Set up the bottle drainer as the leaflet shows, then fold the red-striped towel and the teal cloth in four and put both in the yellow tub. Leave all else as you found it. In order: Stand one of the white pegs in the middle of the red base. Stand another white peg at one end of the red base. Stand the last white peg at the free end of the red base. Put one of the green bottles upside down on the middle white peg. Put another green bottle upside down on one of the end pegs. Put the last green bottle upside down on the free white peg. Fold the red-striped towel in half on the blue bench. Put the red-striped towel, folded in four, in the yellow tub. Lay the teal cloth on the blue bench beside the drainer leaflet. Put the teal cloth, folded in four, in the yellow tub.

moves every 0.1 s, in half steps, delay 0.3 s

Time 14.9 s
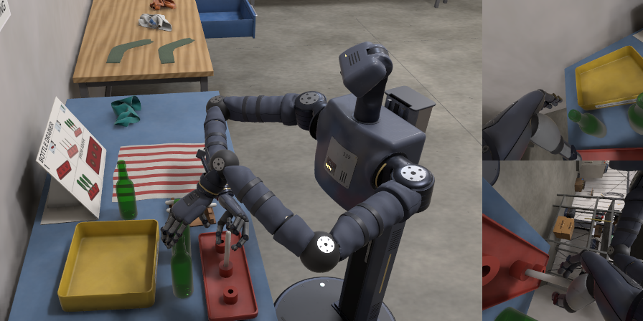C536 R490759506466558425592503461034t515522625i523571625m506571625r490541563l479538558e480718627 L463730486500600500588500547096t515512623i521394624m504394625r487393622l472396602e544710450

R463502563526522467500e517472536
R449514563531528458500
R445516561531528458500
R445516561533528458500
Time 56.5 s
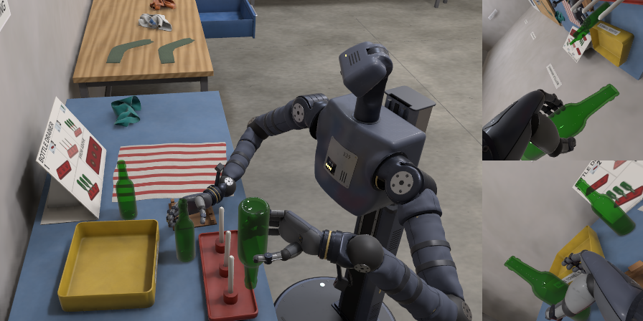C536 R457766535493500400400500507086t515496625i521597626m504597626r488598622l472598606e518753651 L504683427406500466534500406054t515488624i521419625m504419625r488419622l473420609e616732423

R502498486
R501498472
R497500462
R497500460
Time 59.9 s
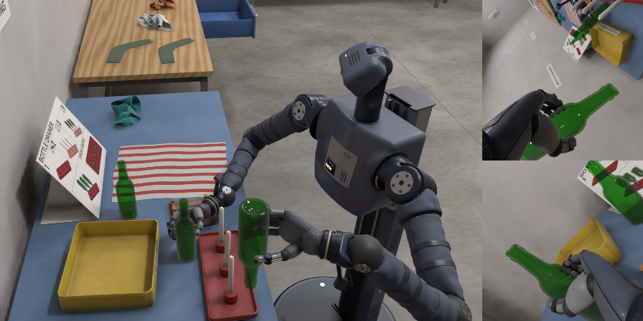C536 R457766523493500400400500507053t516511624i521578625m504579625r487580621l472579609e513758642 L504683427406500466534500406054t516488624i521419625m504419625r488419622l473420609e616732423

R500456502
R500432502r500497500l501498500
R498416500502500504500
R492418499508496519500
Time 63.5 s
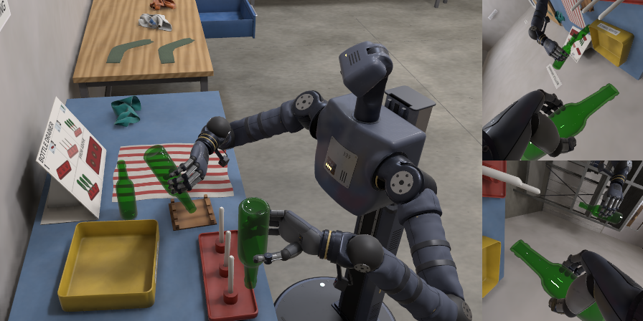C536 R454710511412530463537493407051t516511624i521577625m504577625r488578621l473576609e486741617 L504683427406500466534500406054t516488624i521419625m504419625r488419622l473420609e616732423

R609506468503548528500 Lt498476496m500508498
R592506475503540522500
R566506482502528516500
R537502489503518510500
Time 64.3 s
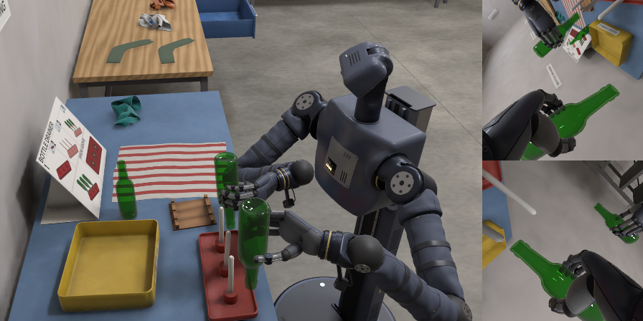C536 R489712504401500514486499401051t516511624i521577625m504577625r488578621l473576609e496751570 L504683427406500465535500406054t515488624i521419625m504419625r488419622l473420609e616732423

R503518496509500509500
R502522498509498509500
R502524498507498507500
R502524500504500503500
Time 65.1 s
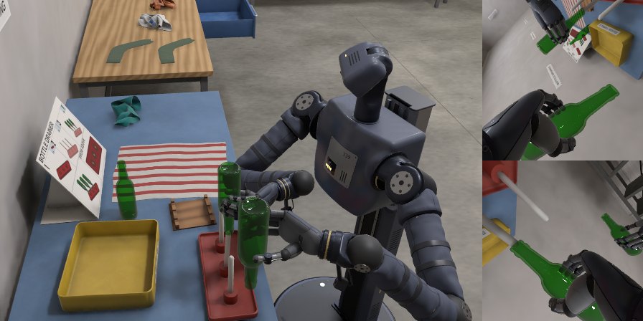C536 R490718503401493514486506401051t516511624i521577625m504577625r488578622l473576609e496752573 L504683427406500466534500406054t515488624i521419625m504419625r488419622l473420609e616732423

hold
hold
hold
Lt500475496
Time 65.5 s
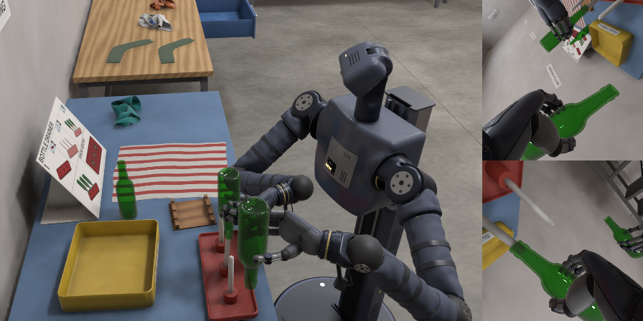C536 R490722503401493514486506401051t515511624i521577625m504577625r488578622l473576609e497755575 L504683427406500466534500406054t515488624i521419625m504419625r488419622l473420609e616732423

hold
R502496502
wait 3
R498516502
R496534502e500508520
R496548502e501512528
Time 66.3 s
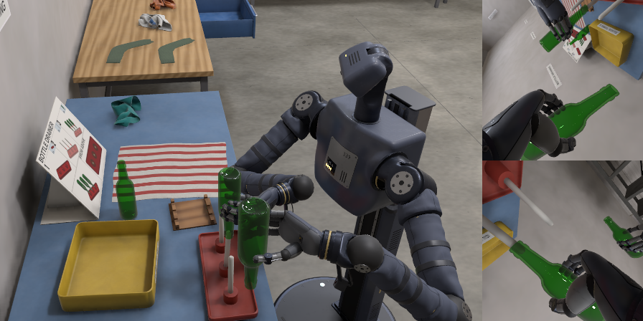C536 R490722503401493514486506401051t515511624i521577625m504577625r488578622l473576609e497754575 L504683427406500466534500406054t515488624i521419625m504419625r488419622l473420609e616732423

R496556502e506518530
R497562504e508520531
R497562504e510518531
R496558502e509516527
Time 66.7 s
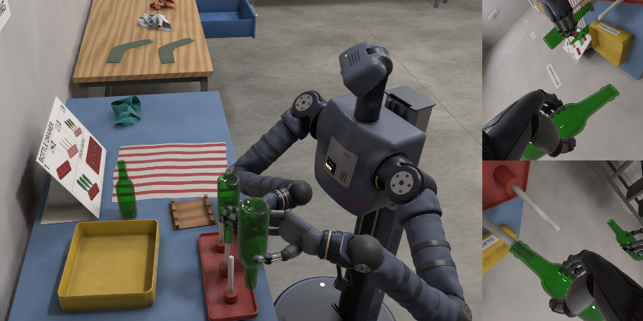C536 R489729503401493514486506401051t515511624i521577625m504577625r488578622l473576609e498756579 L504683427406500466534500406054t515488624i521419625m504419625r488419622l473420609e616732423

R496554502e509514523
R496544502e508510517
R500532502
R500526502
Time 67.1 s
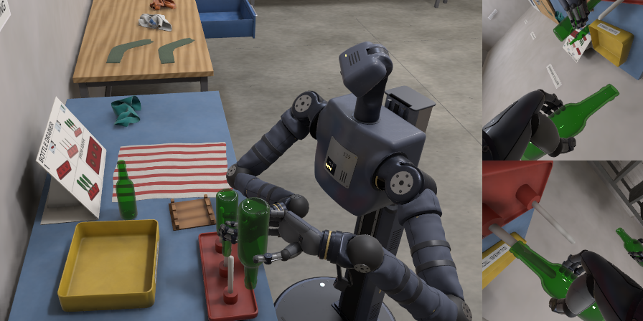C536 R488742503401493514486506401051t515511624i521577625m504577625r488578622l473576609e499760585 L504683427406500466534500406054t515488624i521419625m504419625r488419622l473420609e616732423

R500524502
R500514500
Rt499524496i499488498m501494499r500497500
hold
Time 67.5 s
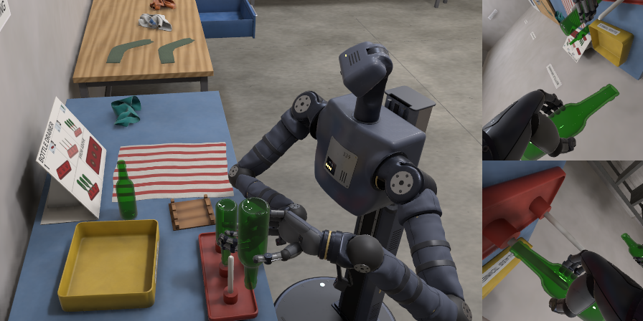C536 R488751504401493514486506401051t515511624i521577625m504577625r488578622l473576609e501762589 L504683427406500466534500406054t515488624i521419625m504419625r488419622l473420609e616732423

hold
R500500502t499512499i500494499m500497499r500499500l500499500
Rt499500500i501500500m499500500r500501500l501500500
Rt500498500i500501500m500501500r500502500l500502500
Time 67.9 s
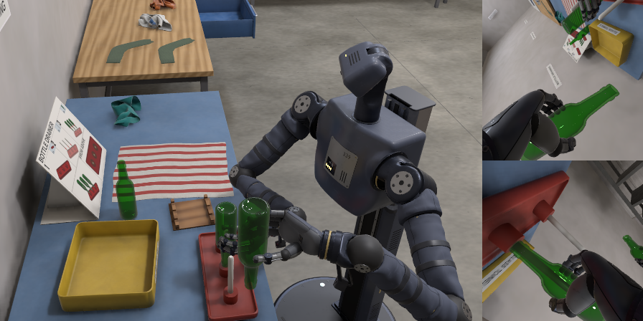C536 R488753504401493514486506401051t515511624i521577625m505577625r488578622l473576609e502763589 L504683427406500466534500406054t515488624i521419625m504419625r488419622l473420609e616732423

Rt500498500i500503500m500503500r500503500l500503500
Rt500497500i500504500m500504500r500504500l500504500
Rt500493500i500509500m500509500r500509500l500511500
Rt500491500i500512500m500512500r500512500l500513499
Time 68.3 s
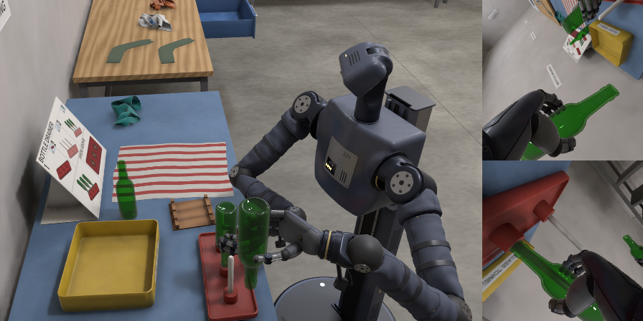C536 R488753504401493514486506401054t515509624i521578625m505578625r488579622l473577609e502763589 L504683427406500466534500406054t515488624i521419625m504419625r488419622l473420609e616732423

Rt500495500m499510500l500509499 Lt501475496
hold
Rl500502500
R512498499l499502499
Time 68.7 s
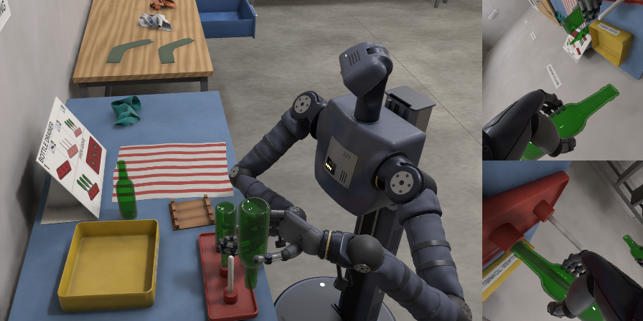C536 R488753504401493514486506401070t515503624i521588625m505587625r487588622l473589609e502763589 L504683427406500466534500406054t515488624i521419625m504419625r488419622l473420609e616732423

R530498496
R550498494
R561498490
R556478493494498501500t500495500i500505500m500505500r500505500l499506498e520508463
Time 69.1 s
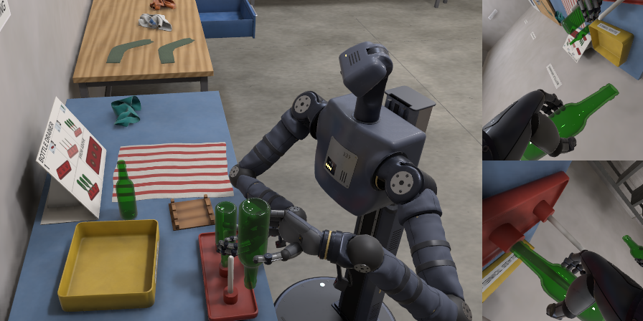C536 R488753504401493514486506401076t515501624i521592625m504592625r487593622l473592608e502763589 L504683427406500466534500406054t516488624i521419625m504419625r488419621l473420609e616732423

R538442497486496500500e504494467
R518412502480494498500l499507497e492486471
R507392505475492497500e484478472
R499384508473492497500e482474470
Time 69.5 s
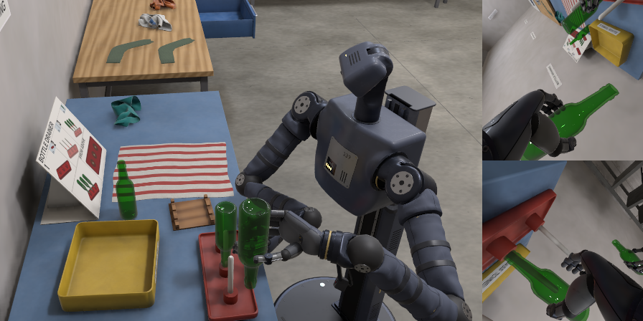C536 R500750502401493513487504401079t515500624i521593625m504594625r487594622l473591608e507766582 L504683427406500466534500406054t516488624i521419625m504419625r488419621l473420609e616732423

R497380506471492497500l500502499e481470464
R497382506471492497500e483468460
R499380506471492497500e486464453
R497380508471490497500e488460453
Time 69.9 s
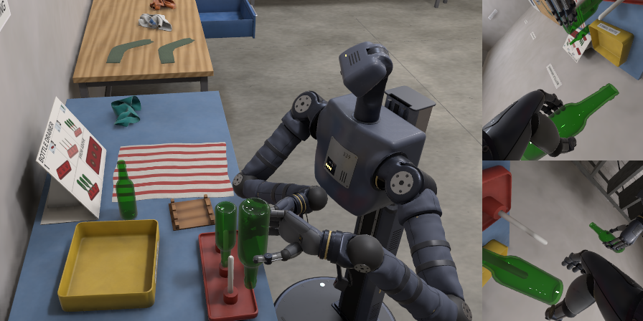C536 R502728503400497508492487401086t515496624i521597625m504597625r487597622l472596606e504762576 L504683427406500466534500406054t516488624i521419625m504419625r488419621l473420609e616732423

R495382511469490498500e488458455
R488384514465492496500e481450460
R478386517459492495500e465436474
R465394525453490492500e467450492 Lt499475496
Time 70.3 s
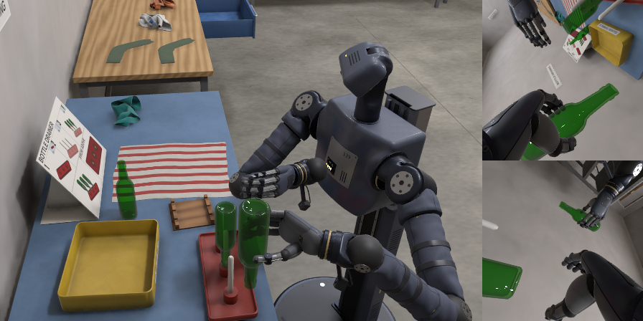C536 R502702504400502502498466406086t515496624i521597625m504597625r487597622l473597606e501754566 L504683427406500466534500406054t516488624i521419625m504419625r488419621l473420609e616732423

R454408532448490490500e480478504
R444428539444492489500e477488525
R435448542444492487500e458482556
R427466543444492485500e451480579
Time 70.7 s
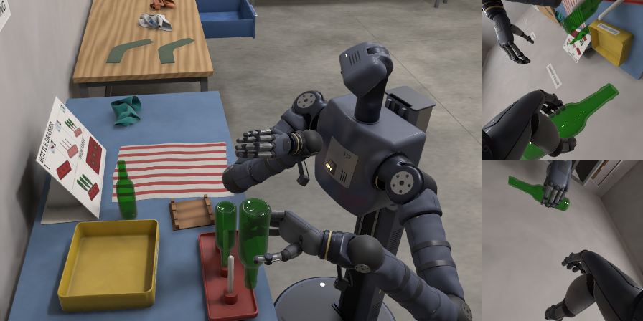C536 R497677507400506494501439421086t515496624i521597625m504597625r487597622l473597606e496742559 L504683427406500466534500406054t516488624i521419625m504419625r488419621l473420609e616732423

R421482546444494485500e458490588
R419498548445494483500e483520577
R415510549445494483500e509548559
R413520549445496483500e524560549
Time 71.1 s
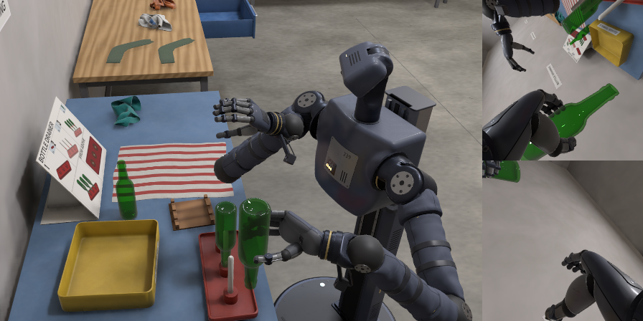C536 R483665515402513483497412453086t515496624i521597625m504597625r487597622l473597606e488738570 L504683427406500466534500406054t516488624i521419625m504419625r488419621l473420609e616732423

R410530551445496481500
R408534554445496481500
R408538556445496481500
R408540554447496480500e535544520
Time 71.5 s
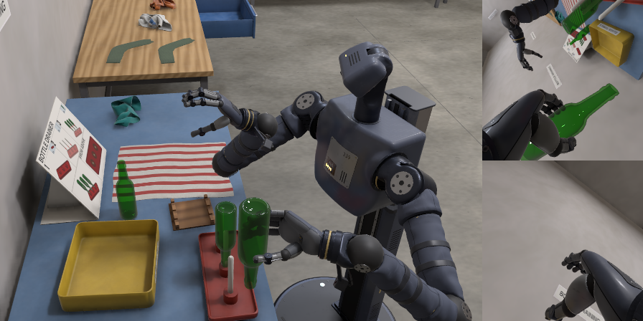C536 R464667525405517473484402492086t515496624i521597625m504597625r487597622l473597606e488746584 L504683427406500466534500406054t516488624i521419625m504419625r488419621l473420609e616732423

R406540552447496480500e530534510
R406538552445496481500e528528499
R408540552445496481500e525520489
R408540554447496480500e512510497
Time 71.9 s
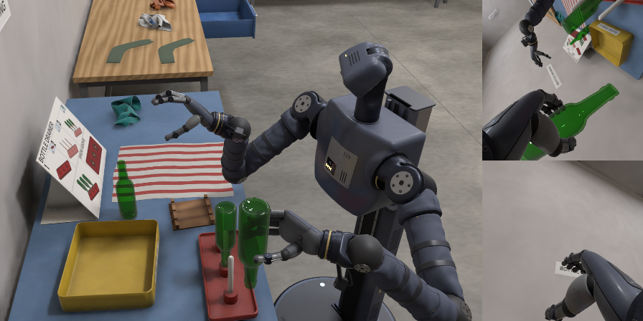C536 R443675536410519462468410531086t515496624i521597625m504597625r487597622l473597606e496758590 L504683427406500466534500406054t516488624i521419625m504419625r488419621l473420609e616732423

R408540554447496480500e503502494
R406540554445496479500e500498486
R408540552445496479500e489490495
R409538549447496480500e481484506
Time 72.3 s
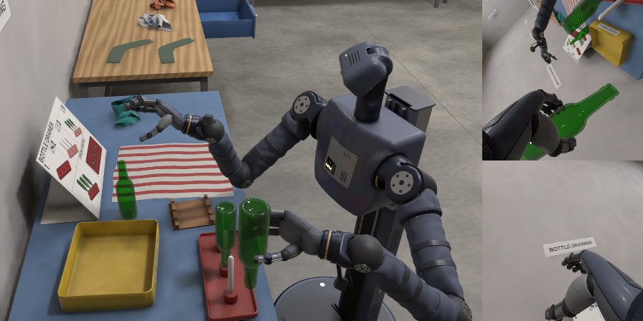C536 R422684547414515451454436561086t515496624i521597625m504597625r487597622l473597606e501762590 L504683427406500466534500406054t516488624i521419625m504419625r488419621l473420609e616732423

R413536549449498482500e480480498
R427530541458498483500 Lt498475496m500507499
R447522529468498488500
R470512516481498492500
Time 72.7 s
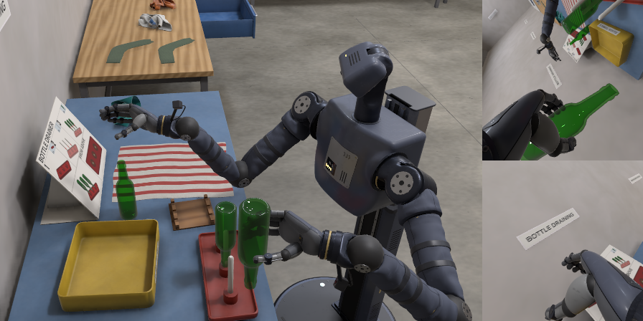C536 R401693558418506444444473579086t515496624i521597625m504597625r487597622l473597606e499760590 L504683427406500466534500406054t516488624i521419625m504419625r488419621l473420609e616732423

R489504505
hold
hold
B499500500
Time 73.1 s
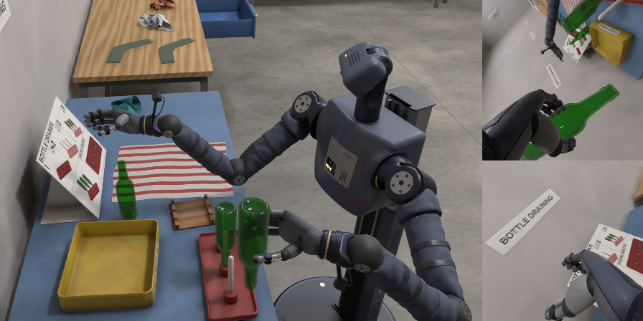C536 R389698565419500441441499581086t515496624i521597625m504597625r487597622l473597606e496757588 L504683427406500466534500406054t515488624i521419625m504419625r488419621l473420609e616732423

B491500500
B476500500
B462500500
B452500500
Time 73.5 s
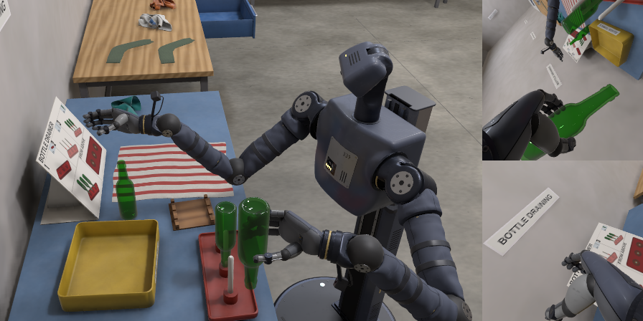C536 R389698565419500441441500581086t515496624i521597625m504597625r487597622l473597606e496757588 L504683427406500466534500406054t515488624i521419625m504419625r488419621l473420609e616732423

B449500500
B452500500
B462500500
B477500500
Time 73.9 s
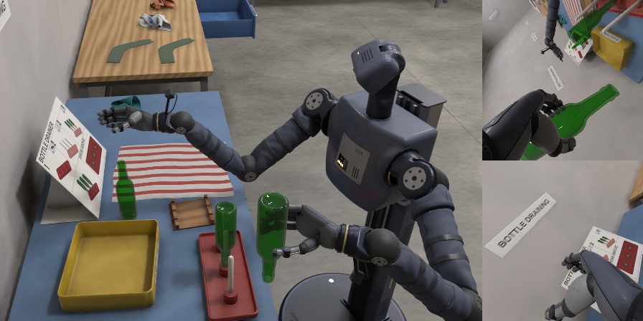C536 R401698572419500441441500581086t515496624i521597625m504597625r487597622l473597606e509757595 L517684434406500466534500406054t515488624i521419625m504419625r488419622l473420609e629732430

hold
hold
hold
hold
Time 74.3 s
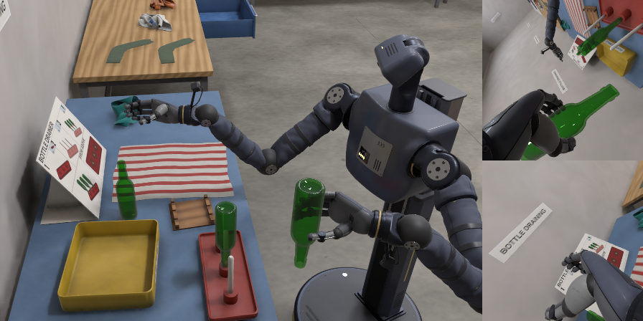C536 R418697580419500441441500581086t515496624i521597625m504597625r487597622l473597606e524757603 L533683443406500465535500406054t515488624i521419625m504419625r488419622l473420609e644732438

Lt500475496
R504496503
hold
hold
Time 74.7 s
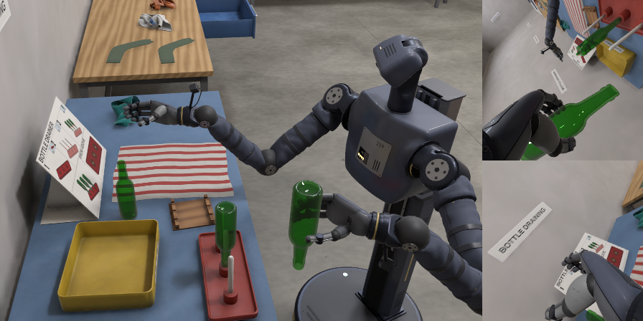C536 R416698580419500441441500581086t515496624i521597625m504597625r487597622l473597606e524757603 L532684442406500466534500406054t515488624i521419625m504419625r488419622l473420609e644732438

hold
hold
R500516504500498500500
R499540504500494500500
